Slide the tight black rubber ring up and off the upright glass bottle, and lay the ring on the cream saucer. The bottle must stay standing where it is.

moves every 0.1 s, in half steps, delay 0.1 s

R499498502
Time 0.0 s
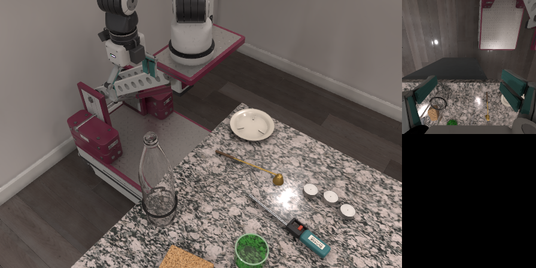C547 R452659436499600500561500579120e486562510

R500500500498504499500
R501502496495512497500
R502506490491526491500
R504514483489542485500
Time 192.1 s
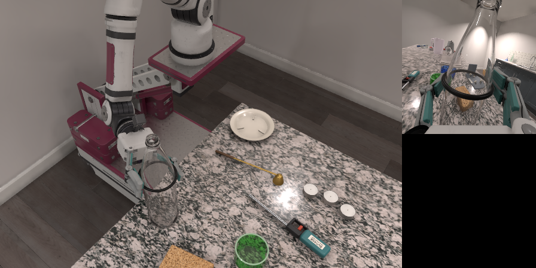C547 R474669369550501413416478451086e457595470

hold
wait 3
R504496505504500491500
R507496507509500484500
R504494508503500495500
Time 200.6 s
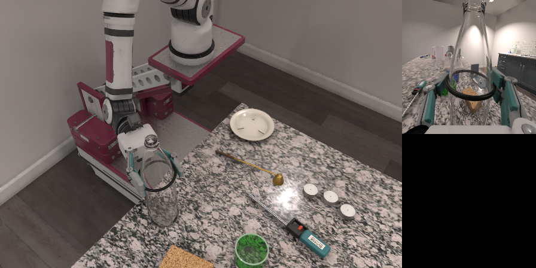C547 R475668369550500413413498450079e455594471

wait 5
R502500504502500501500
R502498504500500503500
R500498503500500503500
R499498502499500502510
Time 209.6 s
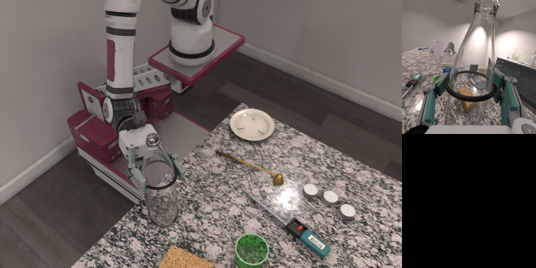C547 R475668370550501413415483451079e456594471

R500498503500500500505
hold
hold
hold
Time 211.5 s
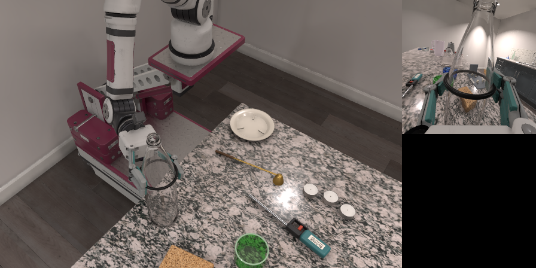C547 R475668370550501413415483451077e456594471

hold
hold
R502494504
hold
R502494504500500500489
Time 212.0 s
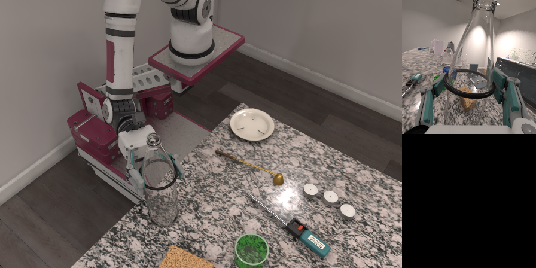C547 R475668370550501413415483451085e456594471

hold
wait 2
R502496501500500500497
hold
hold
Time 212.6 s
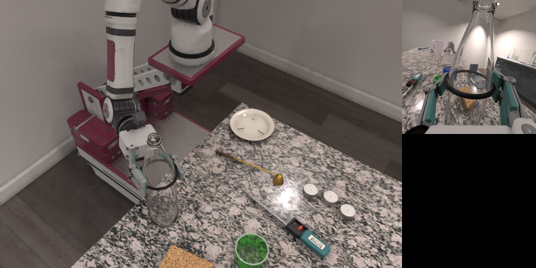C547 R475668370550501413415483451077e456594471

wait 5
R500496503498500499510
R502496501498500499508
hold
hold
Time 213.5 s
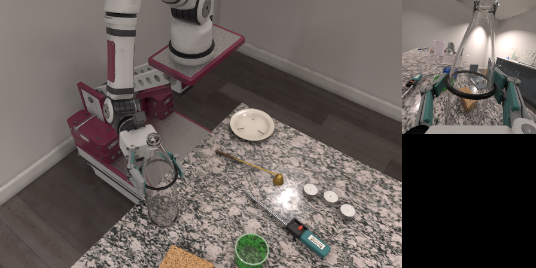C547 R476668370550501413415483451085e456594471

hold
R500494503
hold
hold
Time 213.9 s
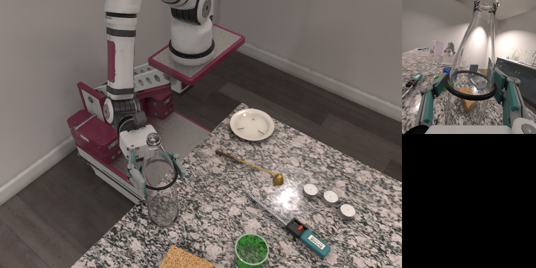C547 R476668370550501413415483451085e456594471

hold
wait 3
R500496503500500500489
hold
R499496504
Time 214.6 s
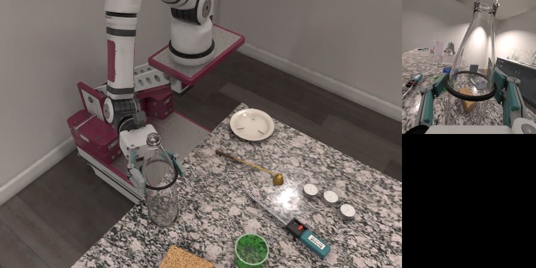C547 R476668370550501413415483451083e456594471

hold
hold
hold
R499496502500500500505
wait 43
R500498503
R500500503
R500502503501500498500
R500502503503500495500
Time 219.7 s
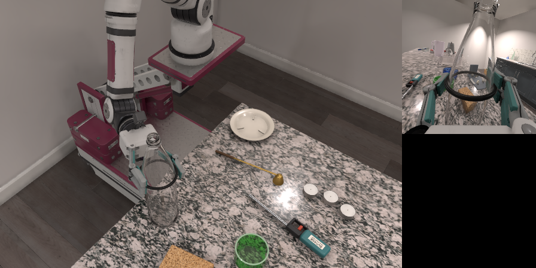C547 R476668370550501413415483451079e456594471

R500502503505500493500
R500500503506500492500
hold
R502500504503498495500
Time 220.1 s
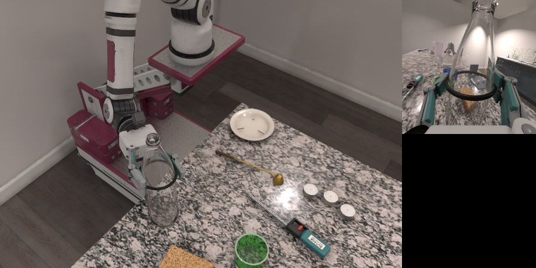C547 R475668370550501413414486451079e456594471

hold
hold
hold
hold
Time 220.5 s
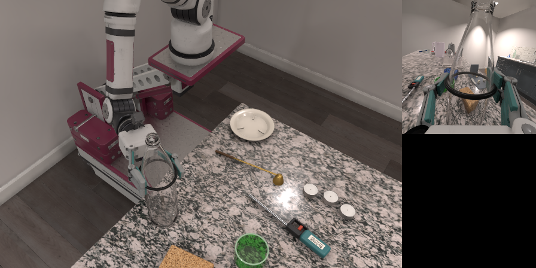C547 R475668370550501414414487450079e456594471

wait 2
R500500503503500495504
R500498503506500492490
R502498504506500492500
R505498503504500491500
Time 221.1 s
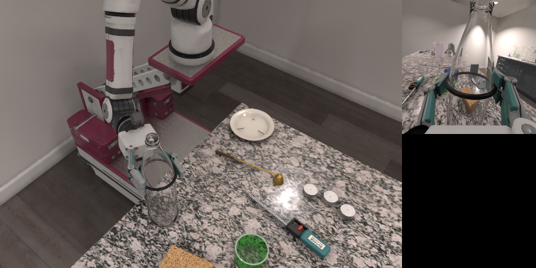C547 R475668370550501414414489450079e456594471

R505498503504500491500
hold
hold
hold
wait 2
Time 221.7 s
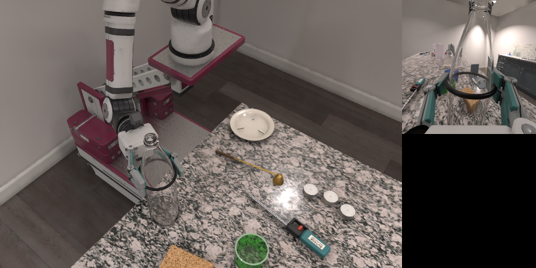C547 R475668370550501414414492450079e455594471

hold
R502500504
R502502504
R503502502505500493500
R503502502506500492500
R505502503507500490500
R505500503506500487500
R504500505
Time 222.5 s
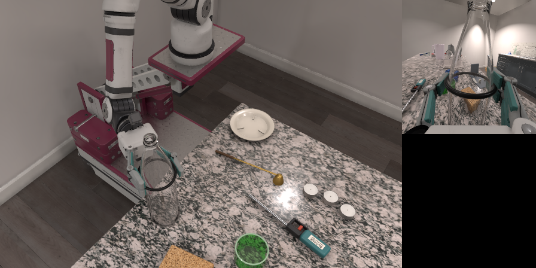C547 R475668370550501413414495450079e455594471

hold
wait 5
R505500503501500498500
R505498503500500503504
R503500502499500504500
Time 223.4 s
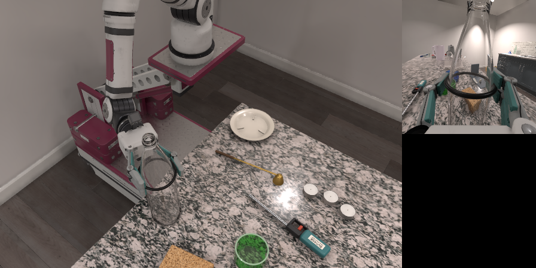C547 R475667370550501413413496450079e455594471

R500500503497500505500
R499500502
R497502500
R497502500500500500500
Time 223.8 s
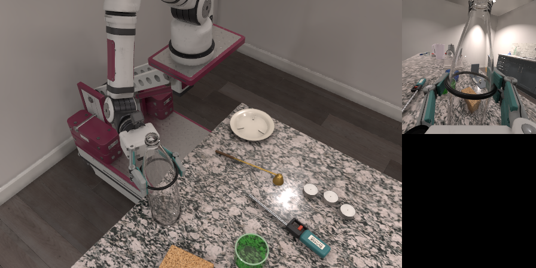C547 R476668370550501413414493450079e456594471

R498502503502500497500
R498500503503500495500
R500500503505500493500
hold
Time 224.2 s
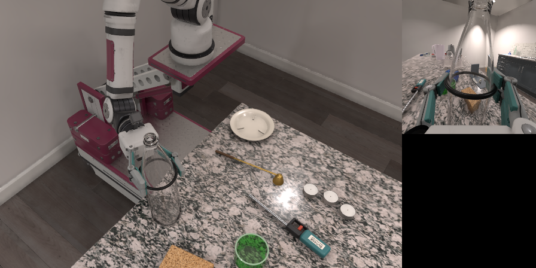C547 R475668370550501413414495450079e455594471

hold
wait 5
R500500503503500495500
R500498503
R502496504506498492500
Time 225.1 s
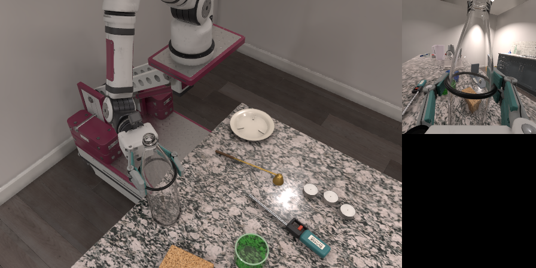C547 R475667370550501413413497450079e455594471

R503496502505498489500
hold
hold
hold
hold
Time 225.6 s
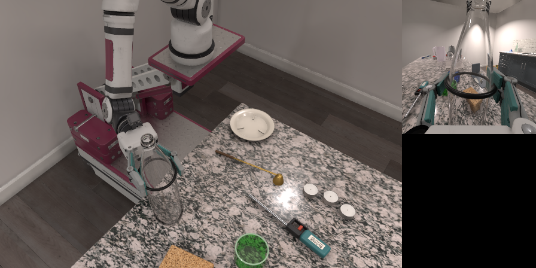C547 R475667370551501414414501449079e455594472

hold
hold
hold
R500496503
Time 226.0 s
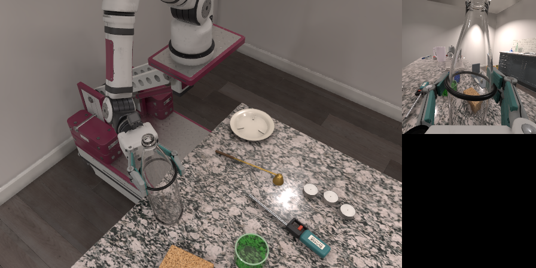C547 R476667370551501414414501449079e455594472

R500494503500500500500
R499494502498502506500
R497496500495502511500
R494496501492500511500
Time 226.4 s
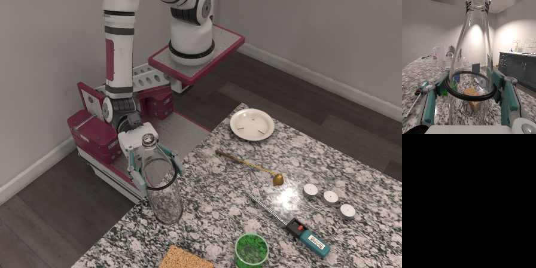C547 R476667370550501414414500450079e455594472

R494496501493500510500
R497496500495500507500
R500498500
hold
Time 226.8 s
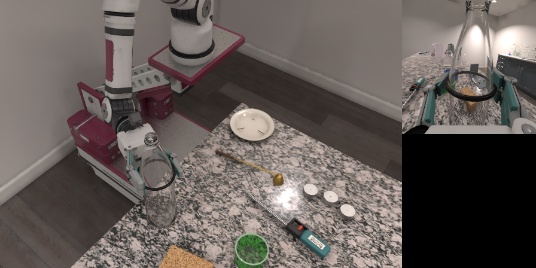C547 R475668370550501413414492450079e455594471

hold
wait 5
R500496503500500500508
hold
R500496503500500500490
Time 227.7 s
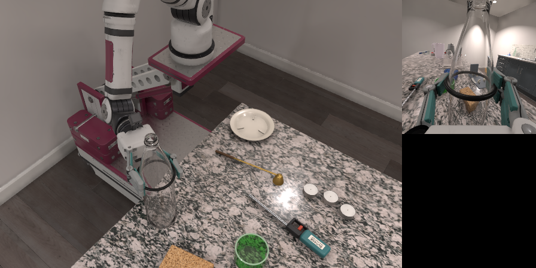C547 R475668369550501414414491450079e455594471

hold
hold
hold
R500496503500500500504
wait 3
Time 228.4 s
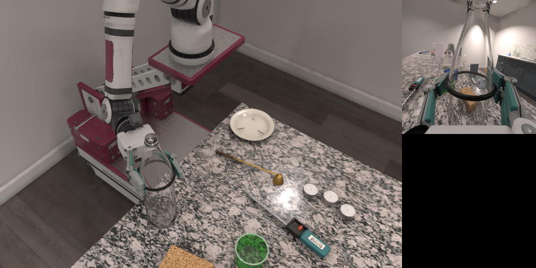C547 R475668369550501414414491450079e455594471

hold
hold
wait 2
R500496503500500500490
hold
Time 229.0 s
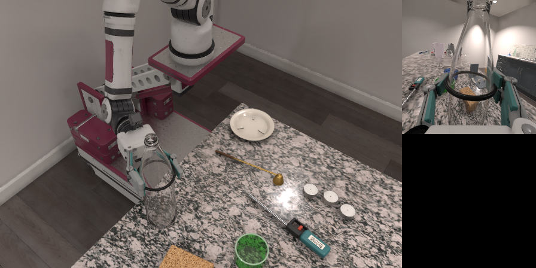C547 R475668369550501414414491450079e455594471

hold
hold
R500496503500500500504
hold
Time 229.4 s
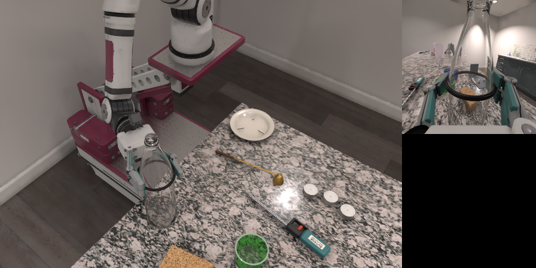C547 R475668369550501414414491450079e455594471

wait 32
R499498504
R499498504500500497500
R500500503502500497500
R502500504503500495490
R502500504505500493500
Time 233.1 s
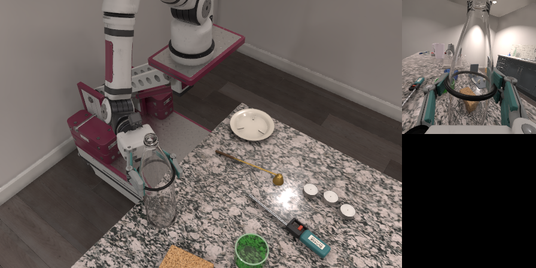C547 R475668369550501414414491450079e455594471

R500500503505500493500
R502500504505500493500
hold
R502500504
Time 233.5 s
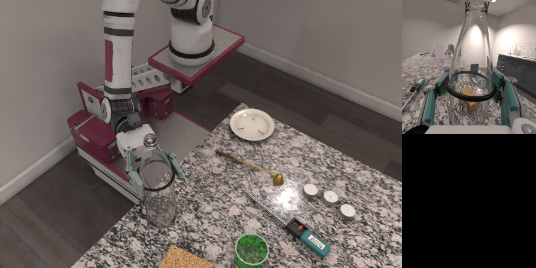C547 R474668369550501414414494450079e455594471

hold
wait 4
R502500504505500493500
R502498504504500491500
R502498504504500491500
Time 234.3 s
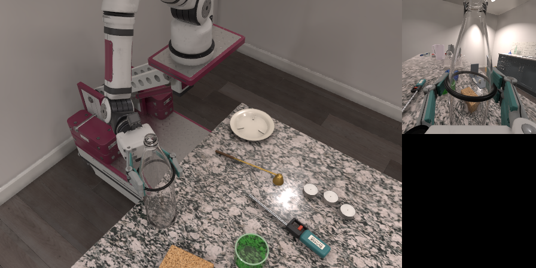C547 R474667369550501414414496450079e455594471

R502498504506500492500
hold
hold
R502500504503500495500
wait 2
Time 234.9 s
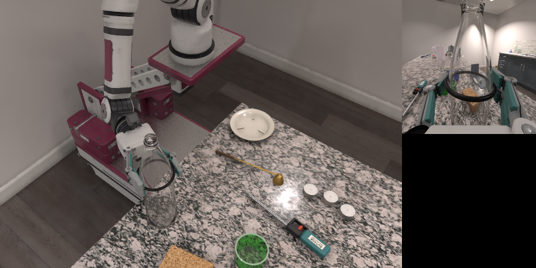C547 R475667369551501414414498449079e455594471

hold
hold
R502500504506500492500
R502498504505500489500
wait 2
R502500504503500495500
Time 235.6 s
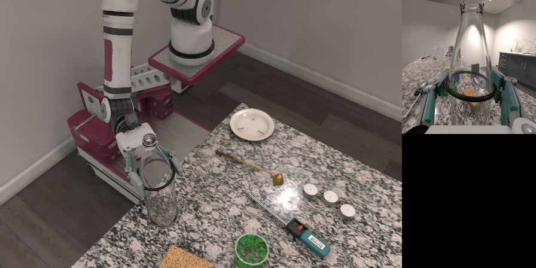C547 R474667369551501414414501449079e454594472

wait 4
R502500504501500498500
R502498504499500502510
R500498503499500502506
R499498502499500502500
R499498502495502511500
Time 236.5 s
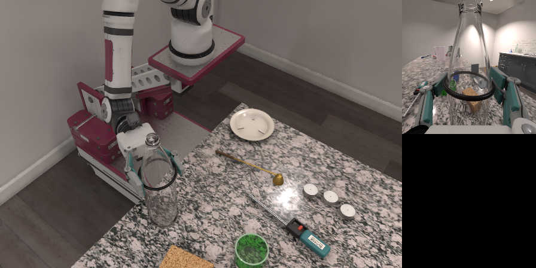C547 R475667370551501414414499449085e455594471

R500498503488502521500
R500498503491500516500
hold
hold
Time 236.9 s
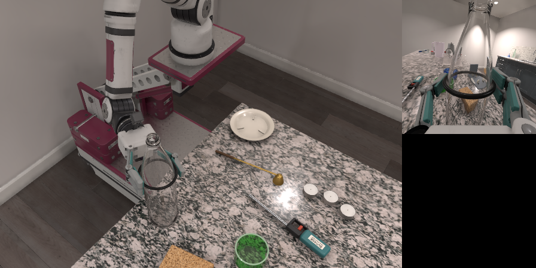C547 R475668370550501413414487450085e456594471

hold
R500496503
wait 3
R500494503
R501494506
hold
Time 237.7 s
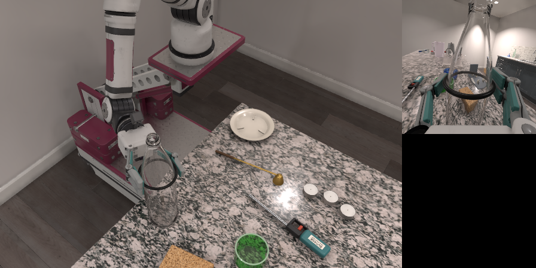C547 R475667370550501413414488450085e456594471

hold
R500496503500500500487
hold
hold
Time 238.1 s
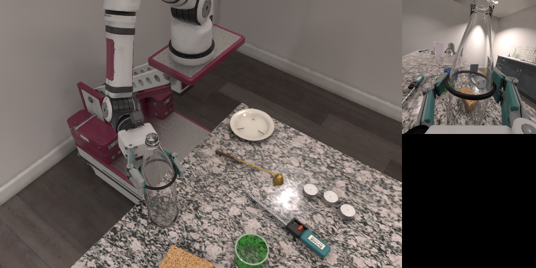C547 R475667370550501413414488450079e456593471

hold
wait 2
R502496501498500499504
hold
R500496503500500500490
